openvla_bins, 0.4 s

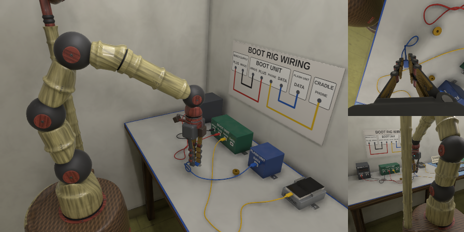R 81 179 1001, 4 90 43, 58 -37 72, 15. Base. Camera 1529, -2 -89 -45

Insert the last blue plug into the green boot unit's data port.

157 106 172 125 50 85 15 128 128 128
